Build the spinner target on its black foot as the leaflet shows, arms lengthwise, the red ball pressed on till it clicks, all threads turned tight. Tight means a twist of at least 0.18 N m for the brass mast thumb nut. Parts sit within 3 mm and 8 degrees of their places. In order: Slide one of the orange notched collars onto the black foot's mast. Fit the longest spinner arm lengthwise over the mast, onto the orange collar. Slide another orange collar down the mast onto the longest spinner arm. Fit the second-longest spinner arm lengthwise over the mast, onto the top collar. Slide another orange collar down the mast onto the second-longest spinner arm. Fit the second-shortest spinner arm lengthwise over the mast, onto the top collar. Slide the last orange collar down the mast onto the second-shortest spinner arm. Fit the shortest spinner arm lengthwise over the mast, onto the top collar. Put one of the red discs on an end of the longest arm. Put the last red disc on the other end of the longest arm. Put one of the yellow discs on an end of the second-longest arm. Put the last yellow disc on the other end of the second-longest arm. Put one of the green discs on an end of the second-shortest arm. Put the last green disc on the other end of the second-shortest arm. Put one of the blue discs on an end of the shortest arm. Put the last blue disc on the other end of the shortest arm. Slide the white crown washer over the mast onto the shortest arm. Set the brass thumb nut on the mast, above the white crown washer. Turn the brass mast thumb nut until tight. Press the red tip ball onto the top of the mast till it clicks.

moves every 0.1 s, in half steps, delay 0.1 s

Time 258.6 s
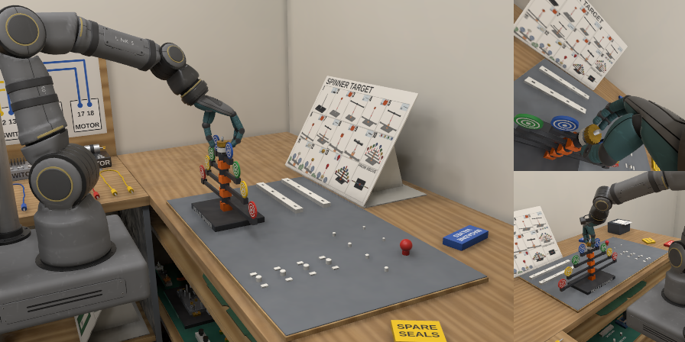C517 R483575557501600500600499504036t513515604i519562605m505563604e398510505

Rm500498501
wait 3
R502496498
R502480500
R502462500
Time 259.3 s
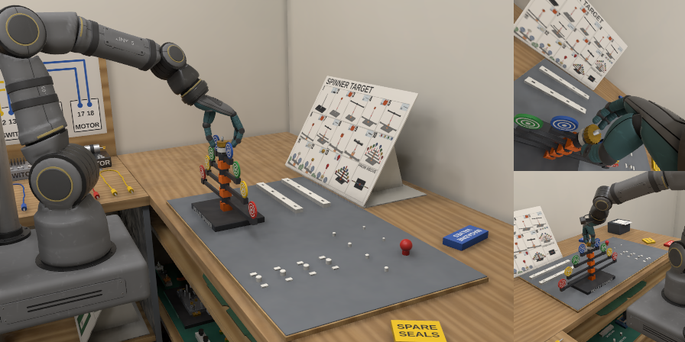C517 R483575557501600500600499504034t513516604i520562605m505562605e398510505

R506444499
R515440489500498500500
R543450470500492500500
R569468451500488502500
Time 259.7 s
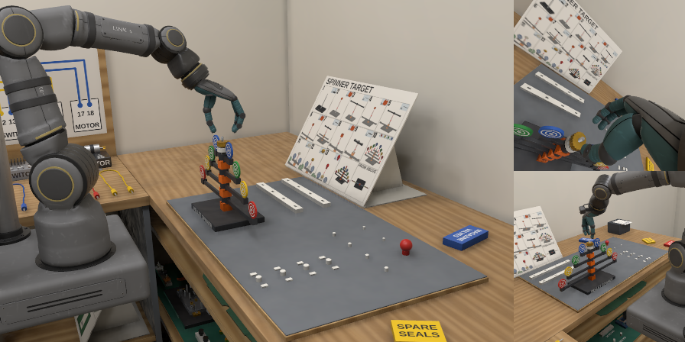C517 R485565556501600500600499505034t513516604i520562605m505562605e397510504

R593490435500482502500
R601510430500476500500
R602526428500474500500
R599534429500472500500
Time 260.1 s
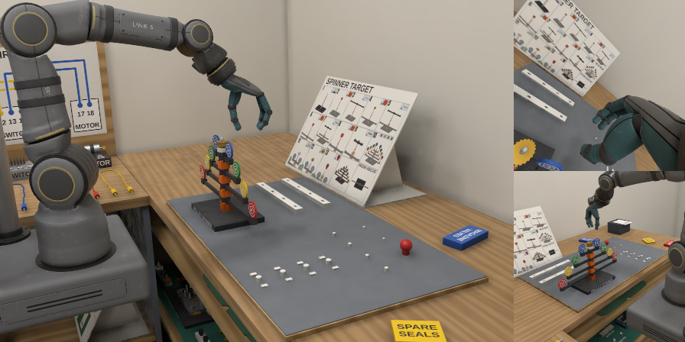C517 R501564545500600500598500518034t513516604i520562605m505562605e405508502

R599540429500474500500
R599546429500476498500
R597548431500480498500
R595550431500484500500
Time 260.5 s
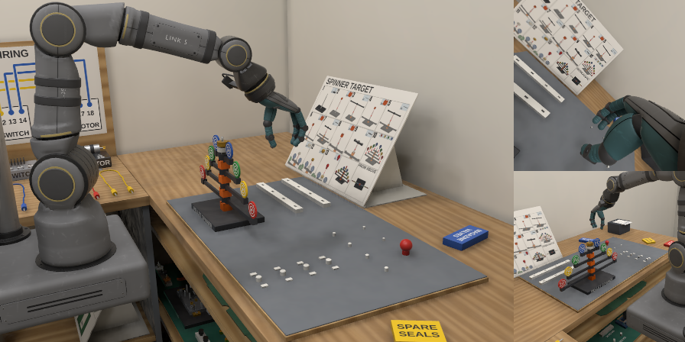C517 R519571532500600500594500533034t513516604i520562605m505562605e419508500

R595550431500488500500
R595550431
R595550433
R595550433500502498500
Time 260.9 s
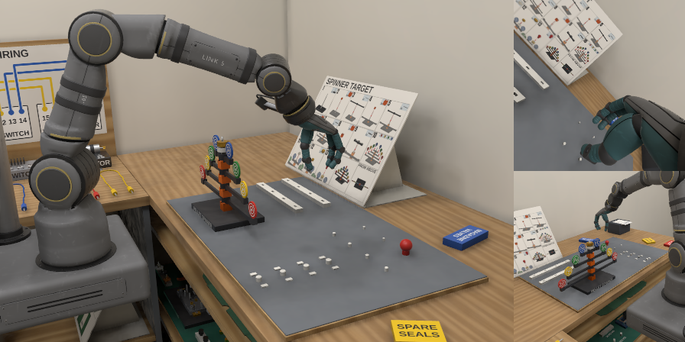C517 R536580520499600500592500540034t513516604i520562605m505562605e437511498

R595550433500504498500
R595548433500506498500
R595548433
R593548433
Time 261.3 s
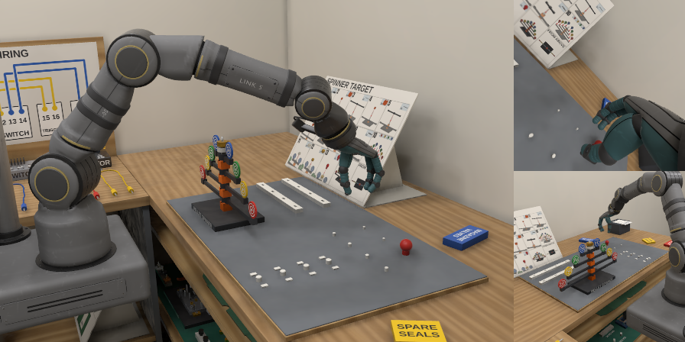C517 R554589508500600500593500538034t513516604i520562605m505562605e453520494

R591548437500498500500
R584546442500496500500
R563542456
R539536472500498498500
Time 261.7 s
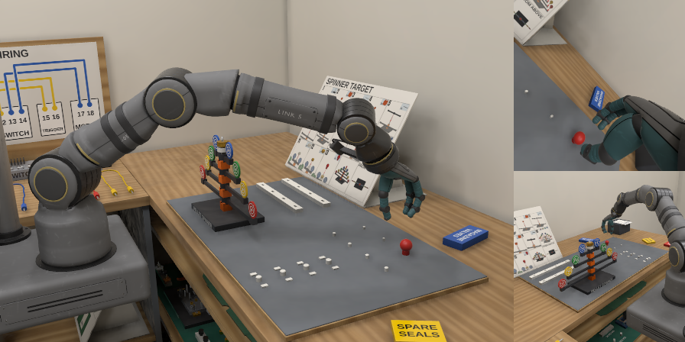C517 R570598496499600500592501539034t513516604i520562605m505562605e468537489

R517522488
hold
hold
hold
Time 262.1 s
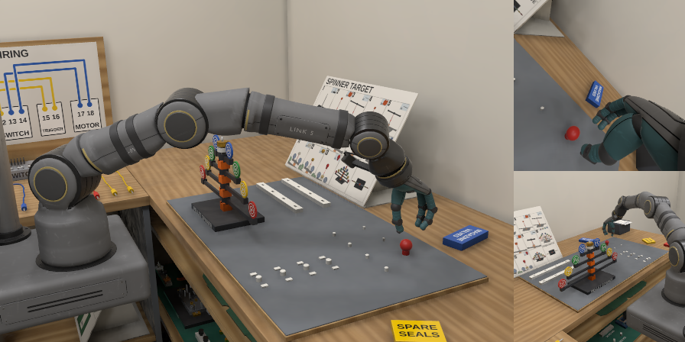C517 R573602494500600500592500540034t513516604i520562605m505562605e473546488

hold
hold
hold
R498498502
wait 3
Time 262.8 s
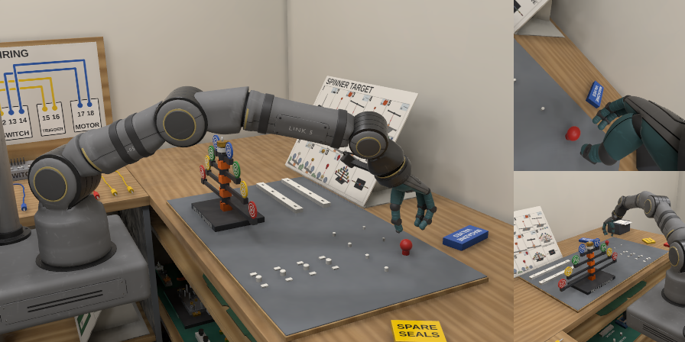C517 R573602494500600500592500540034t513516604i520562605m505562605e473545488

R501512506
R503528512
R502540516500498500500
R500542518
R498536516
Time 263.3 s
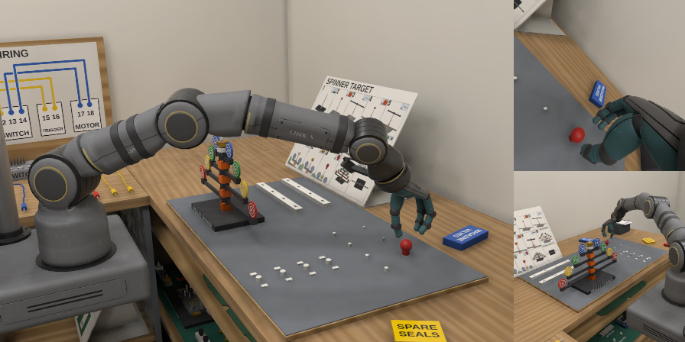C517 R573606496500600500592500540034t513516604i520562605m505562605e473547488

R497530514
R497518508
hold
hold
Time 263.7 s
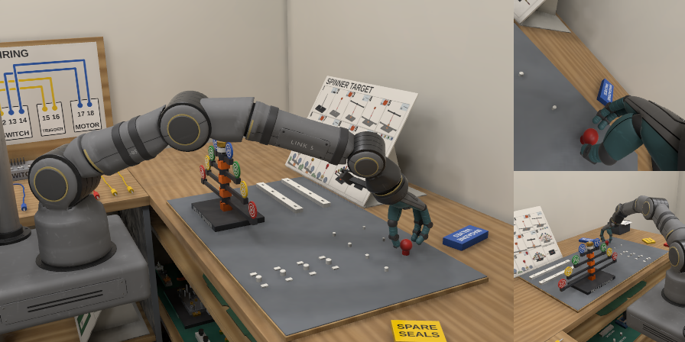C517 R573612498500600500592500540034t513516604i520562605m505562605e474548489

hold
Rt500504501i500495500m500495500
hold
Rt500504500i500495500m500495500
Rt499505500i500495500m500495500
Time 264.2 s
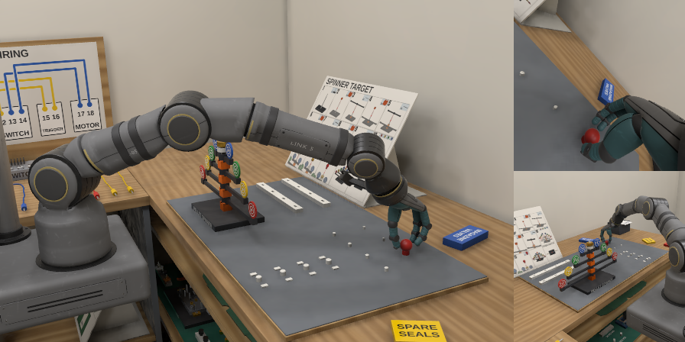C517 R573612498500600500592500540028t513518605i520559605m505559605e474548489

Rt499506500i500495500m500495500
Ri500495500m500494500
Rt500500499i500494500m500494500
Ri500494500m500500499
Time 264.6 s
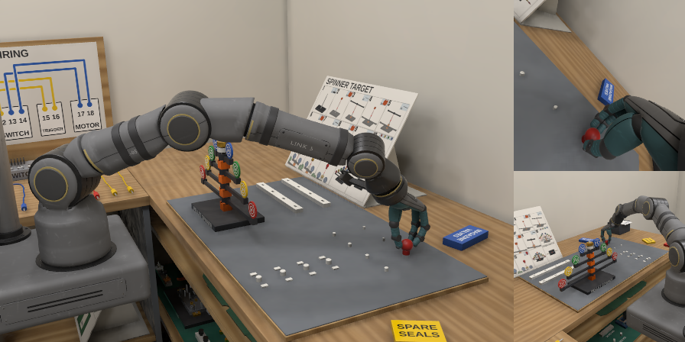C517 R573612498500600500592500540018t513522605i520553606m505554606e474548489

Rt500504499i500499500m500498499
Rt501513498i499498499m500496498
Rt502519495i499495497m500492497
Ri499493497
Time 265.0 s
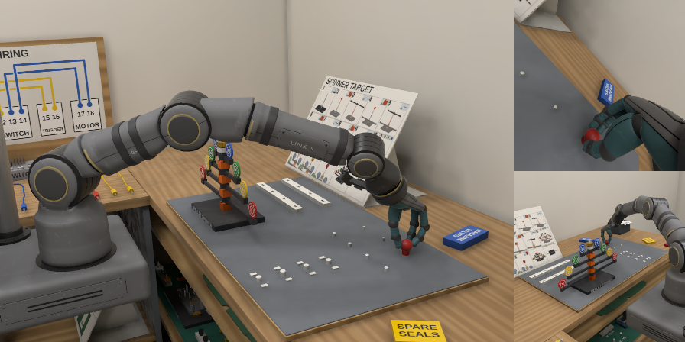C517 R573612498500600500592500540017t513522605i520551606m505553606e474548489

R500490500m499491496
R500472500t501515496
R498452502
R494438503
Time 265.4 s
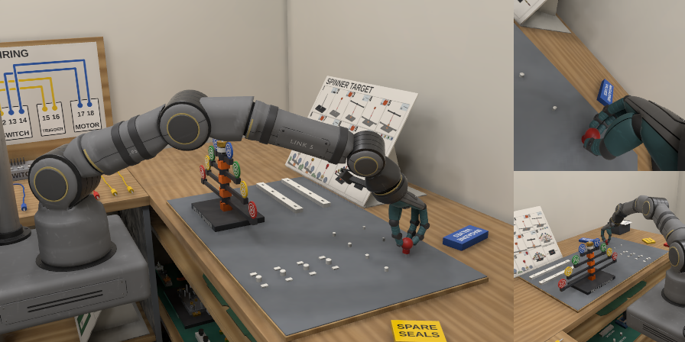C517 R573611498500600500591500540014t513525604i520550605m505553605e474547489

R476434516500502500500
R455434532500504500500
R429438547500508500500
R414444558500510502500t501517495i498493498m500490496
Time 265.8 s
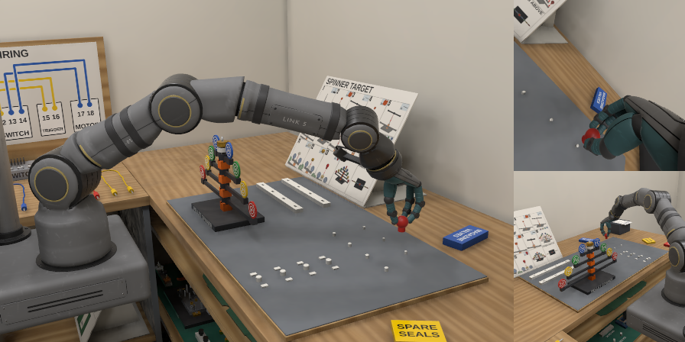C517 R569599501500600500592500539014t513525605i520550605m505553605e469538490

R405448563500514502500t501519494i498492498m500489496
R403450565500516502500t501521493i498491497m500488495
R403450565500516502500
R405450565500514502500
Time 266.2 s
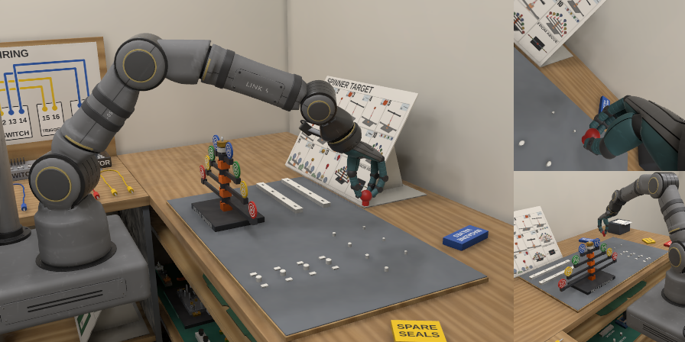C517 R553589512500600500595500532014t513525605i520550605m506552606e453521497

R405452565500510502500
R405452565500508502500
R405452565500502502500
R405450565498498502500
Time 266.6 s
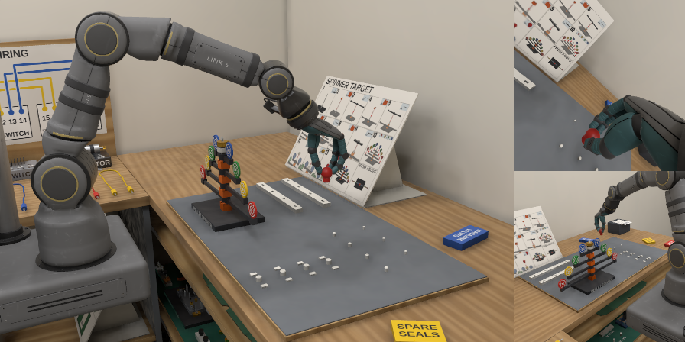C517 R535580523500600500597500524014t513525605i520550605m506552606e436511501

R405450565498492502500
R405450565500488502500
R405452565500484502500
R403454565500482502500
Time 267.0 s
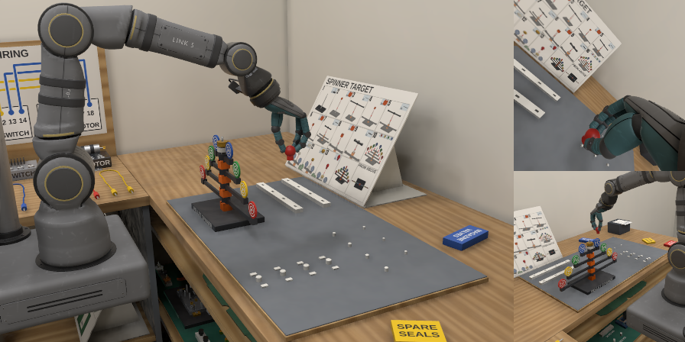C517 R517572535500600500596500528014t513525605i520550605m506552606e421508500

R403456567500484502500
R403460567500486502500
R405466567500490502500
R407474565500494502500
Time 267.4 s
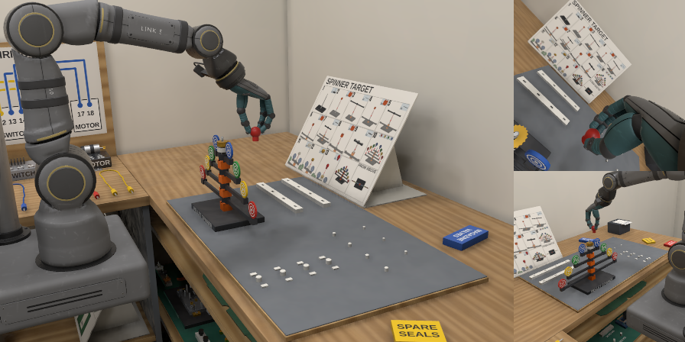C517 R499564547500600500593500537014t513525605i520550605m506552606e408508497

R422488555500496502500
R444504537e474504501
R470512521
R489510509t501518493i499493497m499489495
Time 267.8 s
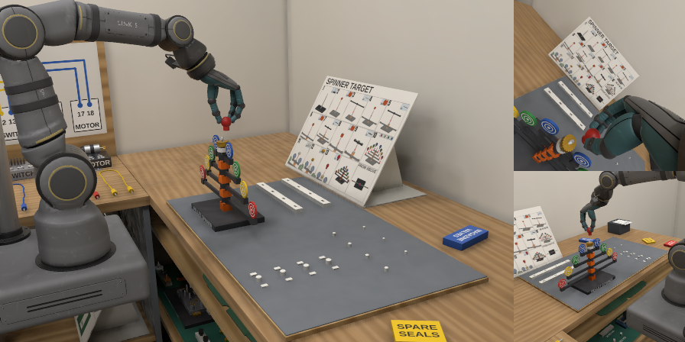C517 R485561557500600499592501540014t513525605i520550605m506552606e401509495

Rt500514495i499495498m499491496
hold
hold
hold
